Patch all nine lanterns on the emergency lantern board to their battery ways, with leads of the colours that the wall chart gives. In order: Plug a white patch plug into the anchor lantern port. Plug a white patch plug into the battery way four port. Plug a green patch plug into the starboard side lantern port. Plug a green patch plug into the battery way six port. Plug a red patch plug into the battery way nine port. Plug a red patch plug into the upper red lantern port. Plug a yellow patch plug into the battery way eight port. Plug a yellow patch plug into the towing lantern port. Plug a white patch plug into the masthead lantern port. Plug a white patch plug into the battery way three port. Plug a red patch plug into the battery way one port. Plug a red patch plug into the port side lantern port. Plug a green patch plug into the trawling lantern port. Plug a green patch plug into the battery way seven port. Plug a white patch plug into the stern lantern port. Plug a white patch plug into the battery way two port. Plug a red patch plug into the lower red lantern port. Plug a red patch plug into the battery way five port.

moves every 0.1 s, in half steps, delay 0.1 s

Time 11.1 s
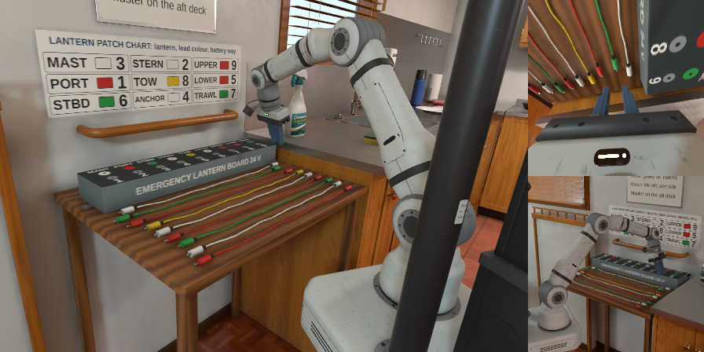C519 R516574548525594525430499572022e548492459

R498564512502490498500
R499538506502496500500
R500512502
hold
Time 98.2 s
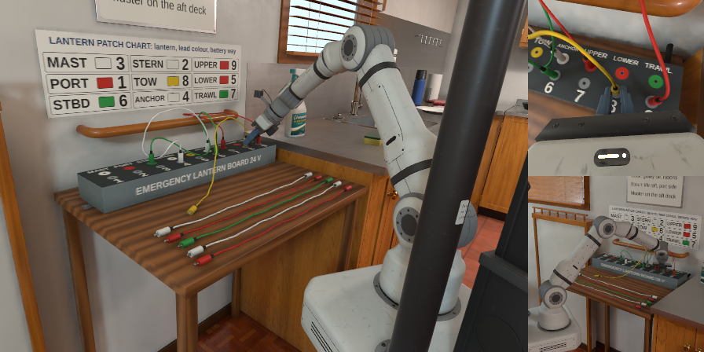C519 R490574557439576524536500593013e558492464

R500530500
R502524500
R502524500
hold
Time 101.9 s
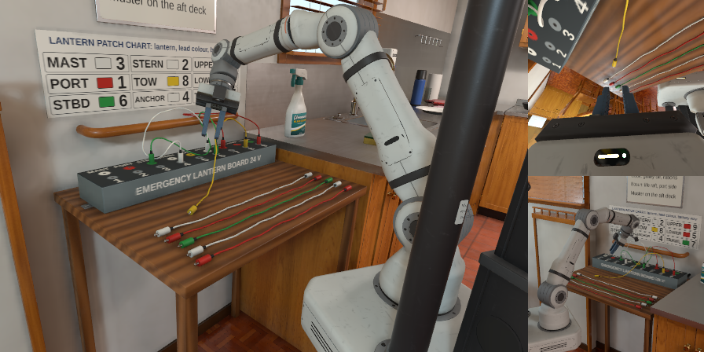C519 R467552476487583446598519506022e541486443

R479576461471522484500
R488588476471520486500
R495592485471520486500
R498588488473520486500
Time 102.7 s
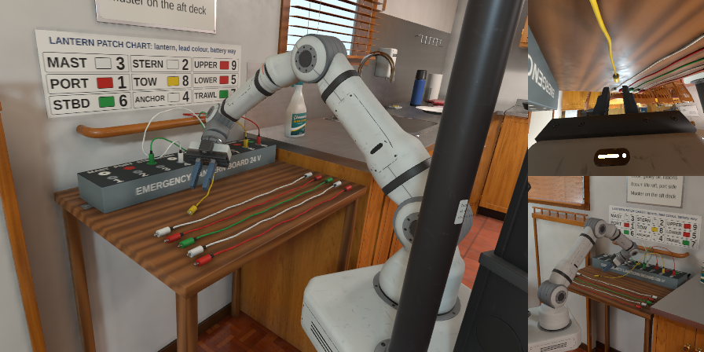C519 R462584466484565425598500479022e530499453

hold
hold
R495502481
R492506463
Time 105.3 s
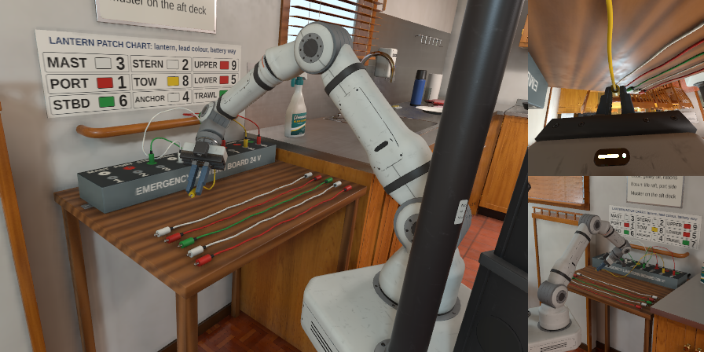C519 R461579457485570430598503483013e532492445

R525414565534484509500
R527414568534484509500
R528416570534484509500
R528418572534486507500
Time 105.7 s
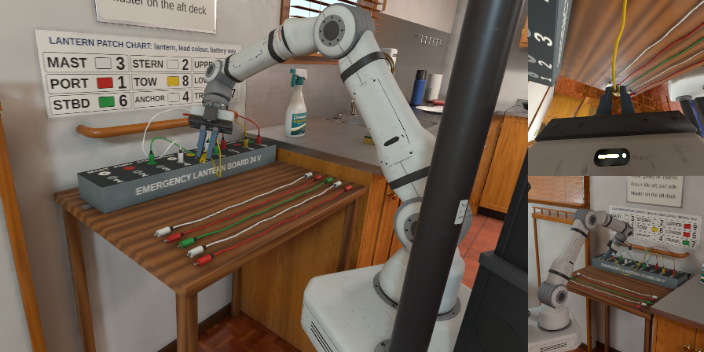C519 R467558472488586450599513498013e541484440

R528418572535486506500
R528418572536484508500
R528418572536484508500
R528418574534484509500
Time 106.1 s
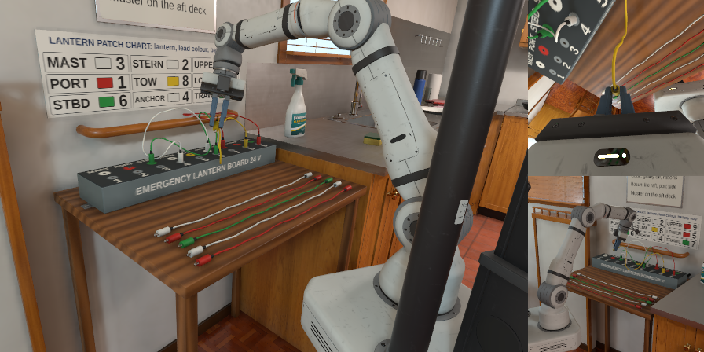C519 R473541487487595472598517513013e547480438

R524416573536484508500
R520418574536484508500
R500426575536486508500
R472438576536486508500
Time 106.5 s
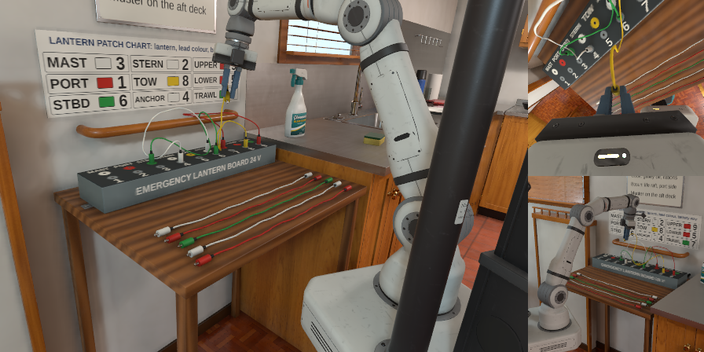C519 R478525501484598492595518526013e550479438

R433466562536484508500
R404492546536484508500
R390510534536484508500
R389522530536484510500
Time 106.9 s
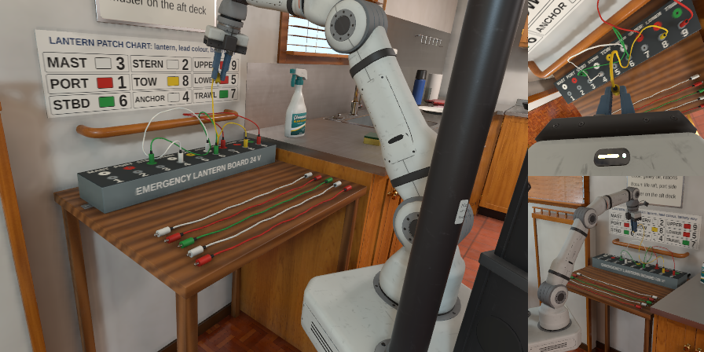C519 R463517515477596517589514543013e540486442

R403544528534484511500
R423566527534486511500
R457588523534486511500
R488600516534484509500
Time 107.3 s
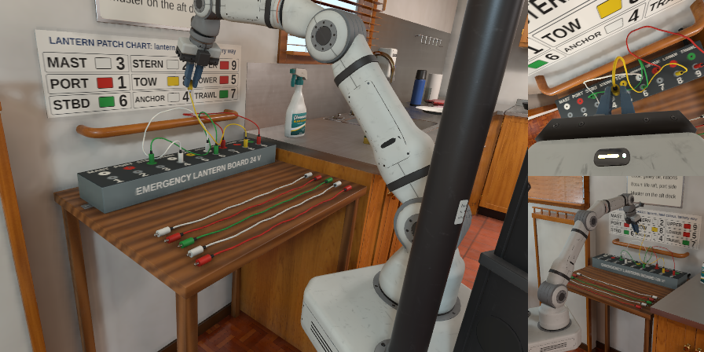C519 R446525520469589535584508553013e535488441

R510606509530486507500
R513610508521490507500
R511610506511494504500
R509602505504498501500
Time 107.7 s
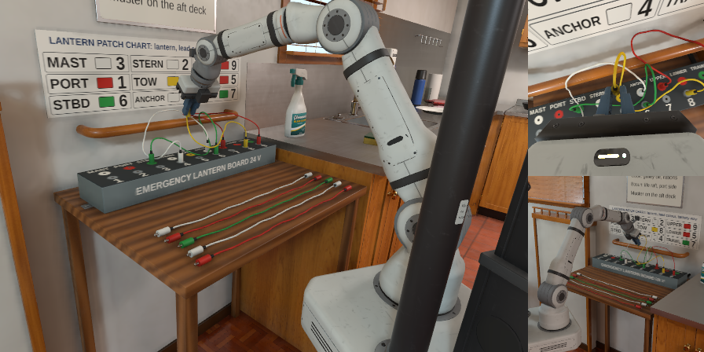C519 R446550524460577550578500563013e539484438

R504584501
R502564500
R502536498
hold
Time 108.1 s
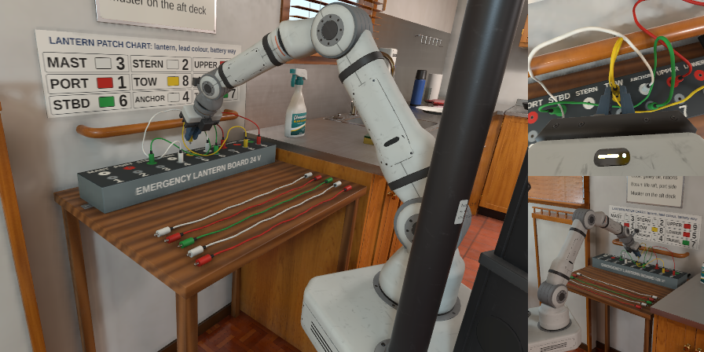C519 R447566524460577550578499563013e537486440

hold
hold
R509500507
R516504514
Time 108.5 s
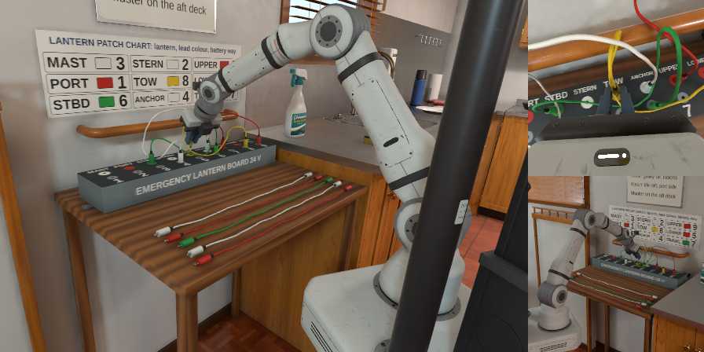C519 R447566524460577550578499563013e537486440

R517510515
R512514514
R508518509
R502520502
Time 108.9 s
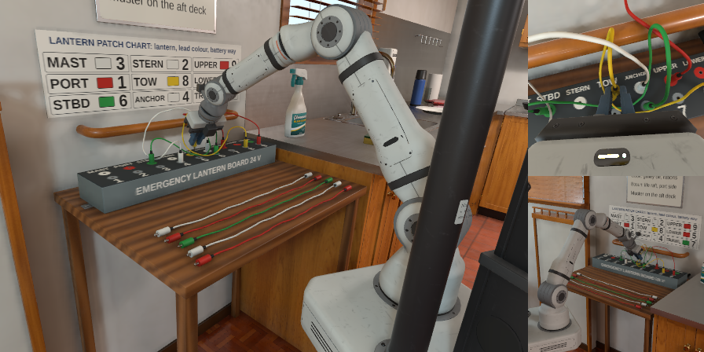C519 R450568527460577550578499563013e538486441

R495516495
R490508487
R485502484
R485500482
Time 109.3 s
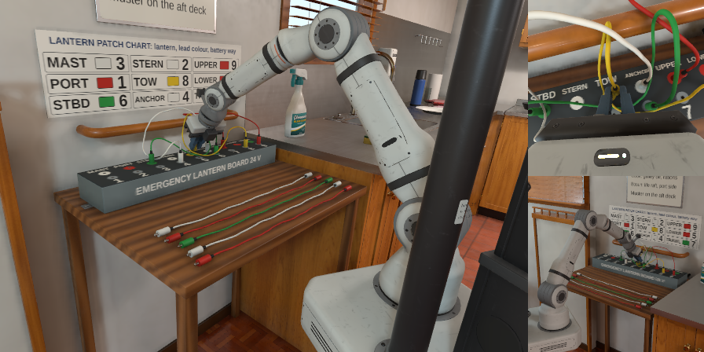C519 R449571526460577550578499563013e537487442

R485500482
R487498482
R492498487
hold
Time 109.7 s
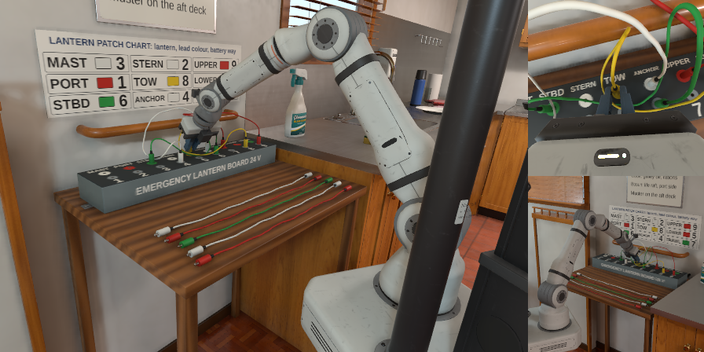C519 R446571522460577550578499563013e535487440

R503498504
R505496507
R508494509
R508496509
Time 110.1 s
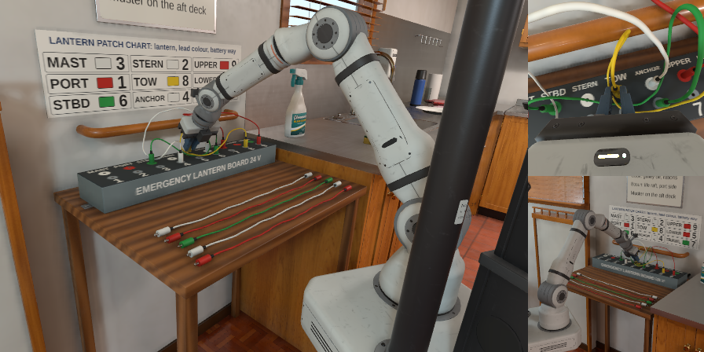C519 R446571523460577550578499563013e536487440

hold
R500500502
hold
hold
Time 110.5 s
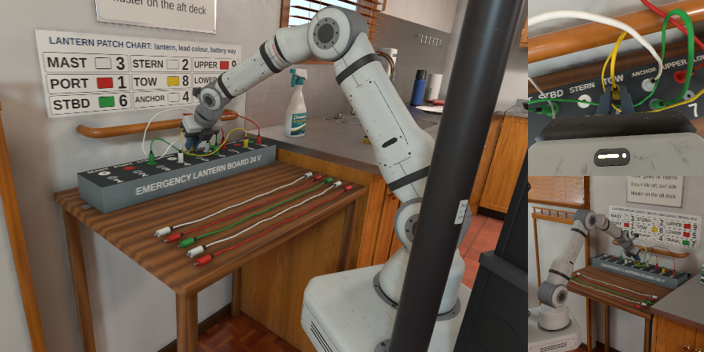C519 R447571524460577550578499563013e536487440

hold
R500504500
R500508500
R500512500
R500512500
R502512500
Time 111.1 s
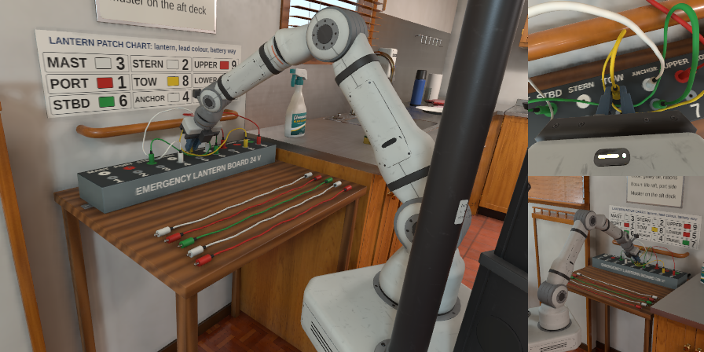C519 R447572524460577550578500563013e535487441

R502514500498500500500
R502518500
R500520500
R500524500
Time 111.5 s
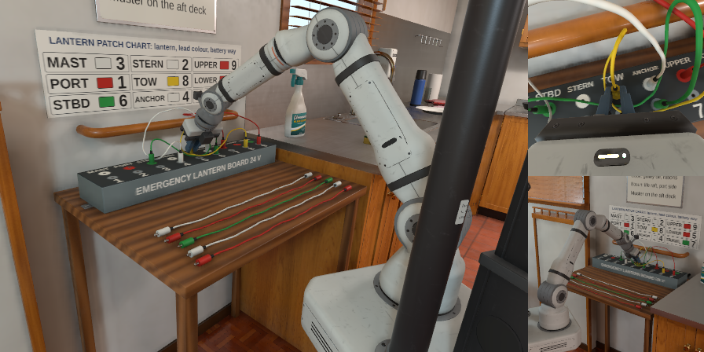C519 R447573524459576551578501563013e535488441

R500528500
R500530500
R500524500
hold
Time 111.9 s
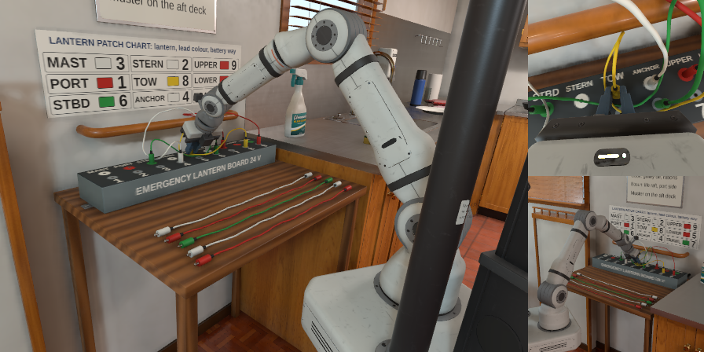C519 R447574524458575551578500563013e535488441

hold
R500512500
R500502500495500497510
R500500500497500496509
R500498500
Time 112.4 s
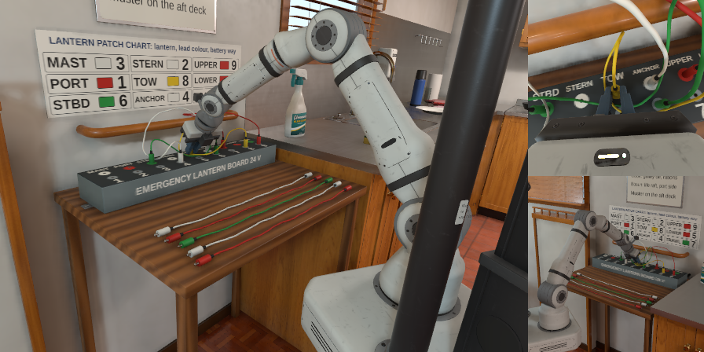C519 R447575524459576550578500563021e535488441

hold
R502494498
R510478488
R518460477496502501500
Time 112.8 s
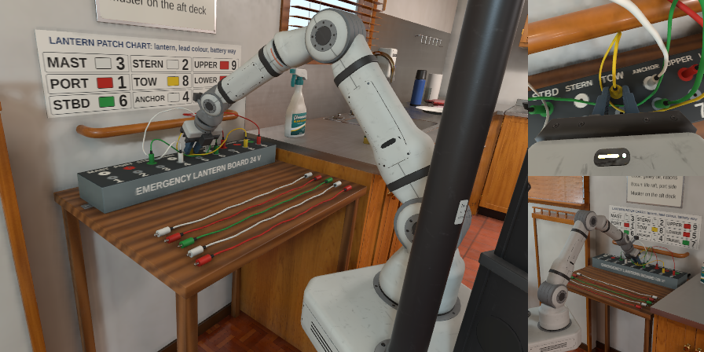C519 R447574524460577550578500563022e536487440

R525446469486510500500
R527442467476516500500
R527440465470520501500
R528440461468520501500
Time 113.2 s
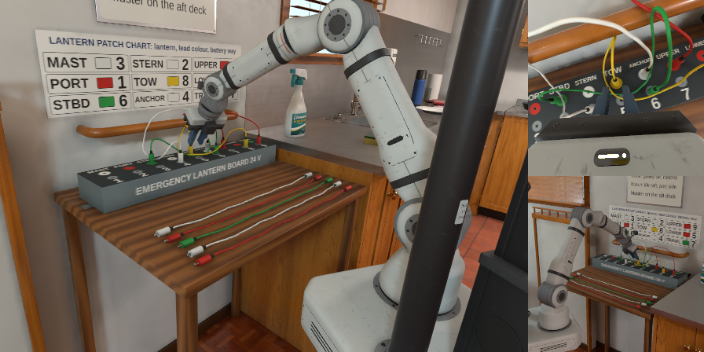C519 R452564518462581545582506558022e541483436

R528440459465520500500
R527444457465520500500
R524448451467522499500
R521456444467522499500
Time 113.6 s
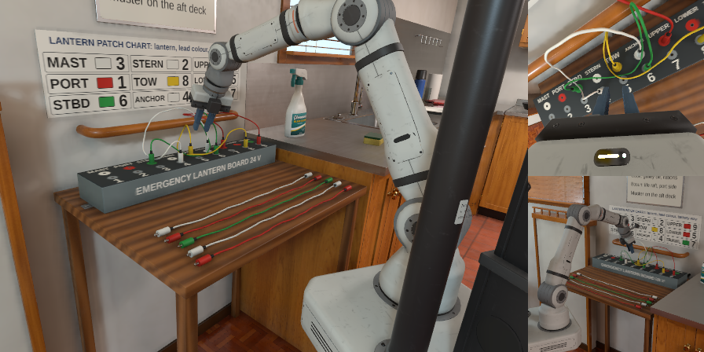C519 R458551508468590528590520540022e547478432

R514468435467522499500
R508480428466522502500
R504488424466520502500
R501496423465520500500
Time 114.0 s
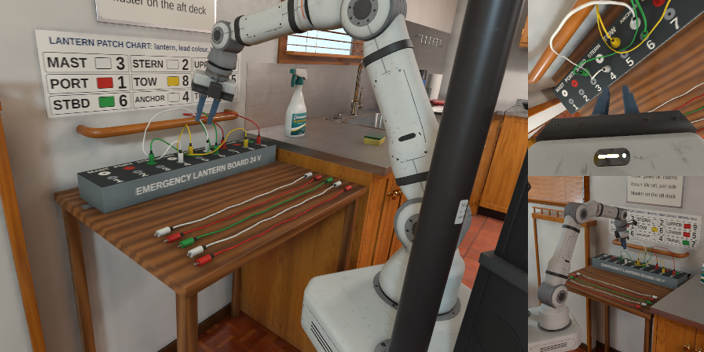C519 R461545496470595513594526522022e549477430

R500504423467520499500
R498510423467522499500
R500514425468522501500
R498522427466520502500
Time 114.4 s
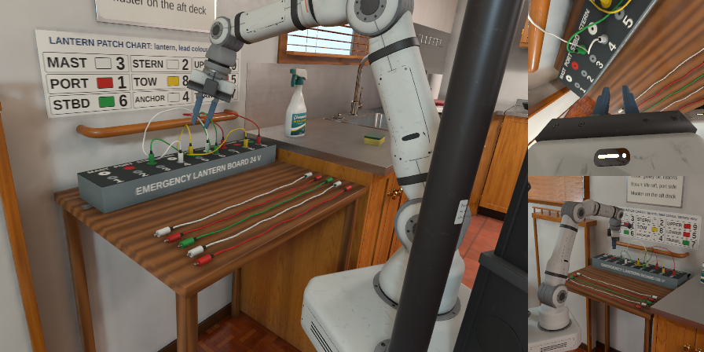C519 R461545480471595495596529501022e551475427

R499528429466520502500
R499532431467520499500
R499536433467520499500
R499538433468520501500
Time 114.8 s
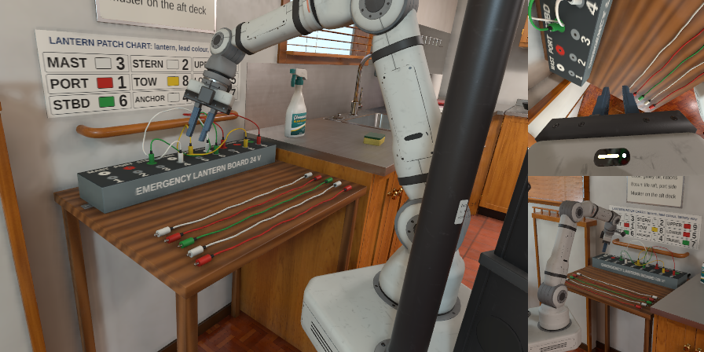C519 R460551463468591475594527477022e552474425

R499540433466520502500
R499540435468520501500
R498542438467522499500
R496544440467522499500
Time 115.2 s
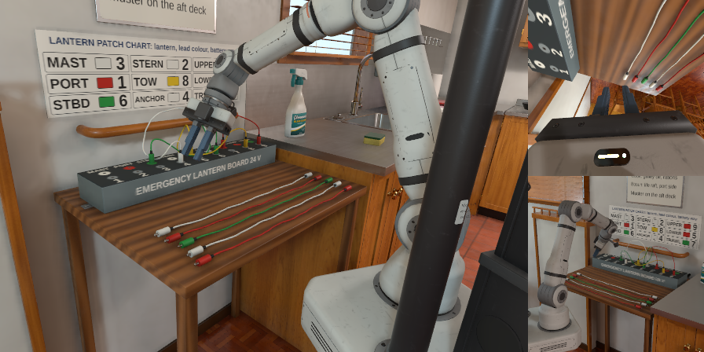C519 R460559451463584461589521460022e552474424

R495550444468520501500
R496556450468520501500
R494560461468520501500
R493562469470520501500
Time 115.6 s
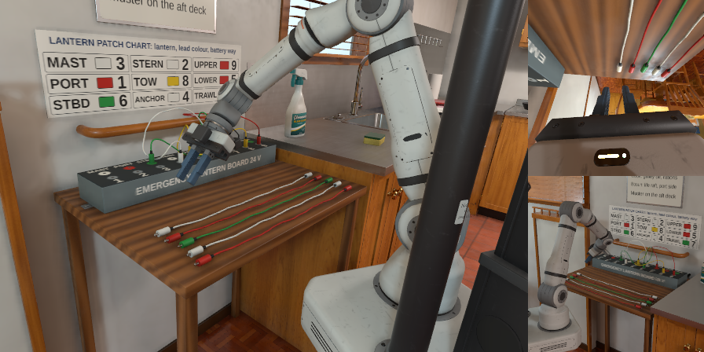C519 R459569439456574449582510443022e549475425

R491562479478514502500
R493556483488506502500
R494534491496502501500
R499512496
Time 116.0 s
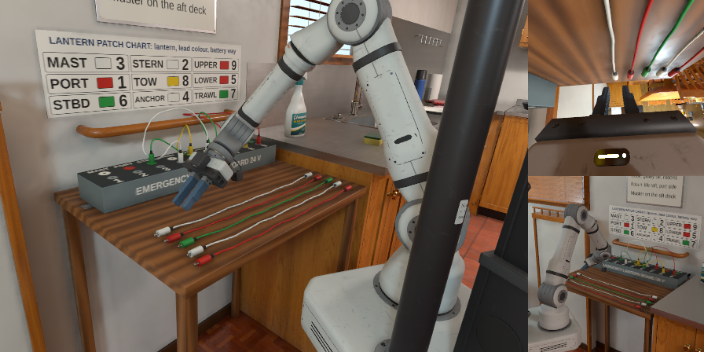C519 R457583434449564442575500434022e541480430

hold
hold
R486504488
R473510474
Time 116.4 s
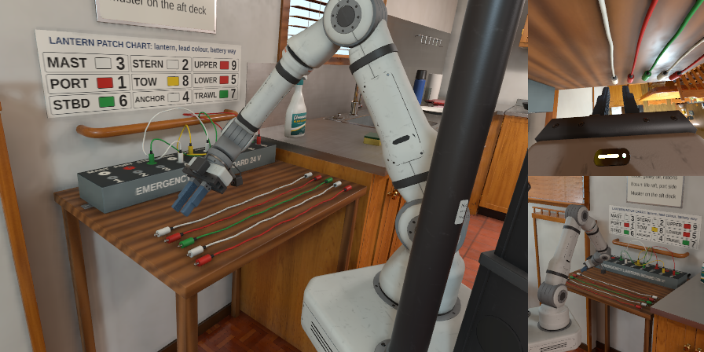C519 R457584434449564442575500434022e540481430

R466518467
R471522470500498500500
R478528479
R485530484
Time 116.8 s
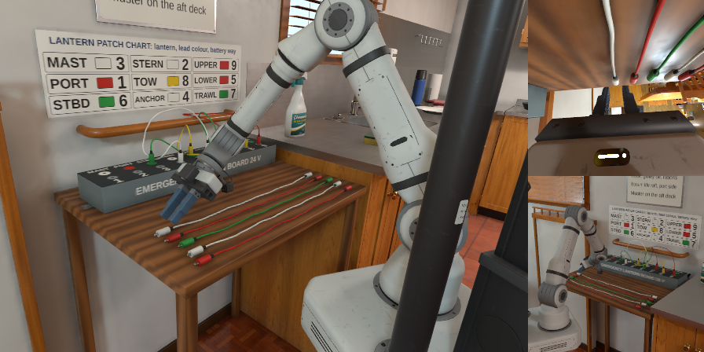C519 R451587428450564442576500434022e536482429

R492526491
R497518496
R500510498
hold
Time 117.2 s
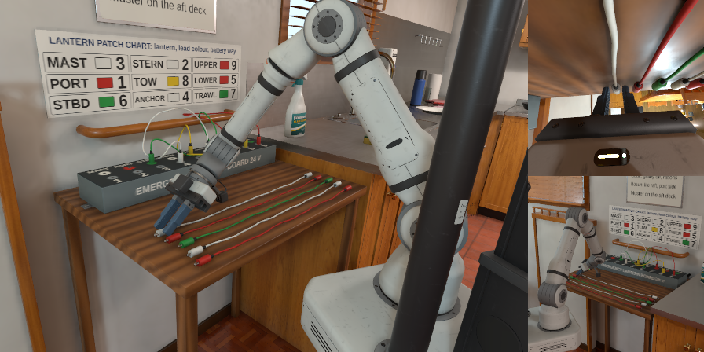C519 R449593426450564442576500435022e532485430

hold
R500502500500500498484
hold
hold
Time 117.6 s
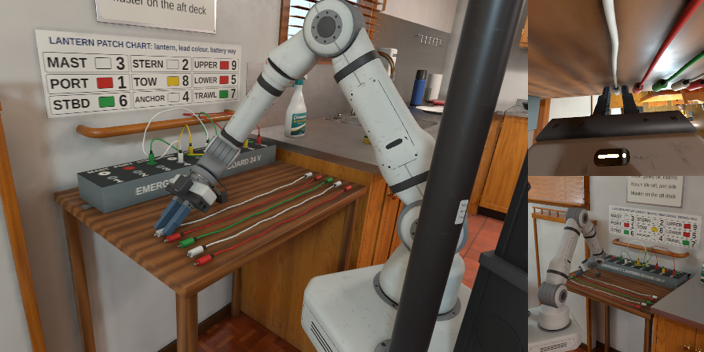C519 R448593426450564442576500435016e532485430

hold
hold
hold
R500480498502500500500
R500456500504498499500
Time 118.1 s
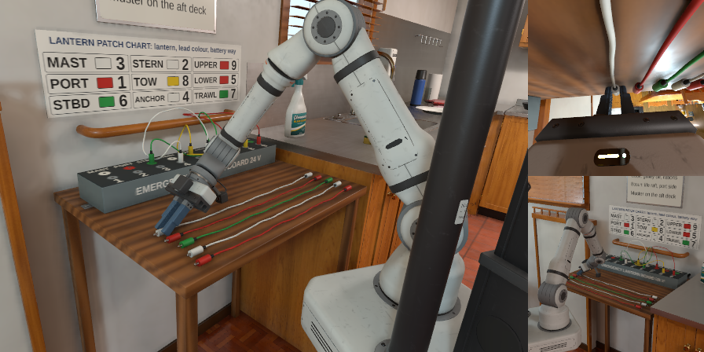C519 R449593426450564442576500435013e532485430

R498434502514492500500
R495428507526484498500
R489426510532482497500
R486424514534482496500
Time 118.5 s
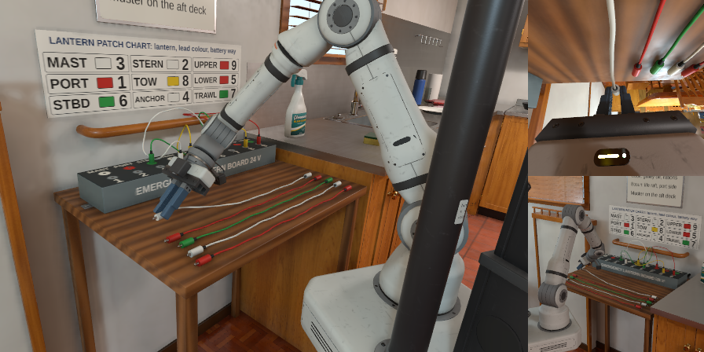C519 R448579427455572447580507441013e540479423

R483424517534480496500
R479426520534480496500
R475428522534480496500
R474428525534482496500
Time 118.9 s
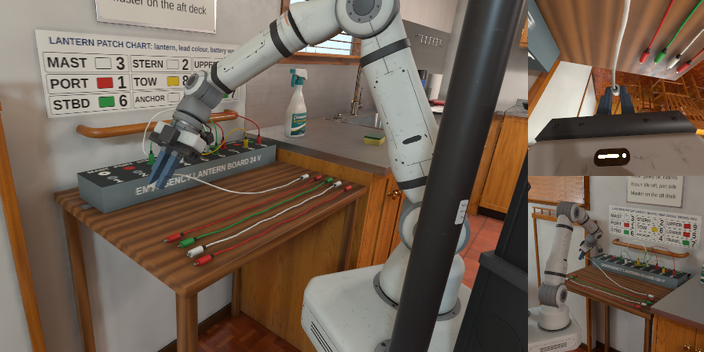C519 R444563431463585461588518456013e543476419

R474428525534482496500
R474430525534480496500
R472432527534480496500
R469434531534482496500
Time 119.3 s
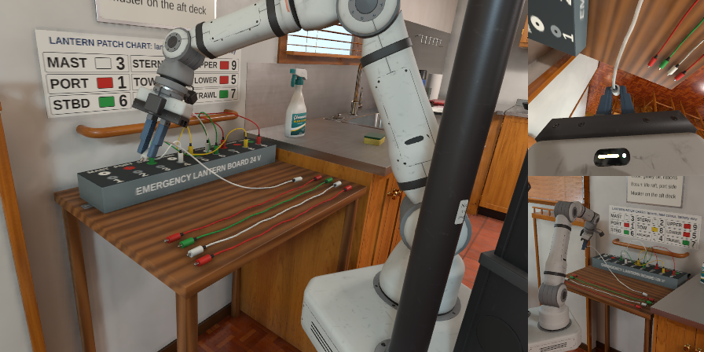C519 R439550435469592476593524472013e542476417

R461442537534482496500
R452454542534480496500
R447470549534480496500
R444482552534480496500
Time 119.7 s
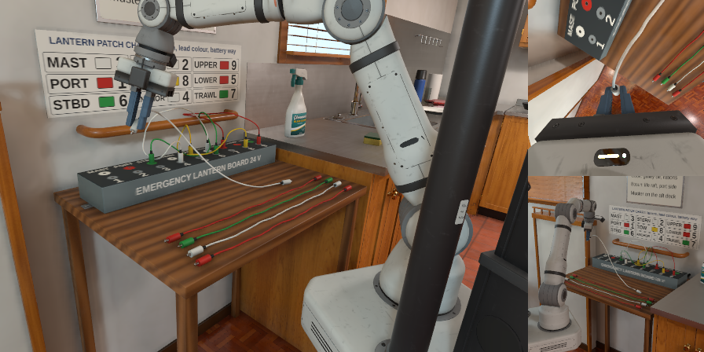C519 R430537444475597498597525494013e532482417

R442492554534480496500
R440496554534482496500
R440500554534482496500
R440502554534480498500
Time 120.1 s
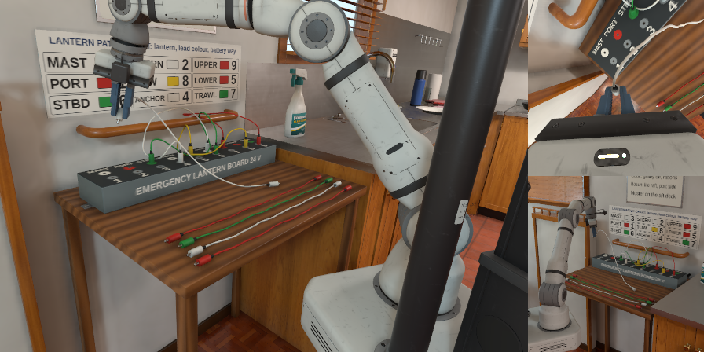C519 R418535455477596518597521513013e519492420

R440508556534480498500
R444514554534480498500
R451532547534480496500
R459548537534482496500
